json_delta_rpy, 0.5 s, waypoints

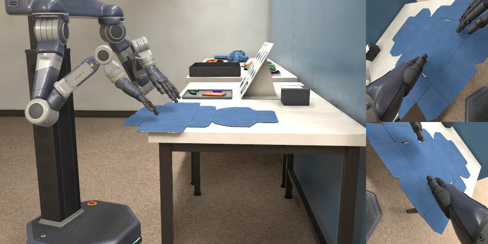R 348 -137 805, -11 -9 -99, 81 57 -14, 27, tips 55 104 74, 27 144 97, 4 148 107, -17 145 97, -39 120 89. L 337 107 825, -16 1 -99, -98 10 16, 25, tips 56 -104 74, 27 -142 99, 6 -145 110, -18 -145 97, -40 -123 85. Base. Camera 1085 -1424 1090, -37 91 -21, 93 37 -1

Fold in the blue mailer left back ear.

{"right": {"position": {"x": -52.4, "y": 57.1, "z": -7.2}, "rotation": {"roll": 2.4, "pitch": -2.6, "yaw": 6.0}, "grip": 0.30, "thumb": {"thumb_x": -0.1, "thumb_y": 0.1, "thumb_z": -0.1}, "index": {"index_x": 0.1, "index_y": 0.3, "index_z": -0.6}, "middle": {"middle_x": 0.0, "middle_y": 5.0, "middle_z": -4.9}, "ring": {"ring_x": 0.0, "ring_y": 0.1, "ring_z": -0.1}, "little": {"little_x": -0.3, "little_y": 3.1, "little_z": -4.1}}, "left": {"position": {"x": 65.5, "y": 89.5, "z": -5.4}, "rotation": {"roll": -2.7, "pitch": -5.9, "yaw": -18.4}, "grip": 0.31, "thumb": {"thumb_x": -0.1, "thumb_y": 0.3, "thumb_z": 0.8}, "index": {"index_x": 0.0, "index_y": -2.4, "index_z": -3.3}, "middle": {"middle_x": -2.1, "middle_y": -7.9, "middle_z": -7.9}, "ring": {"ring_x": -0.1, "ring_y": 0.0, "ring_z": 0.0}, "little": {"little_x": 0.0, "little_y": 0.1, "little_z": 0.5}}}
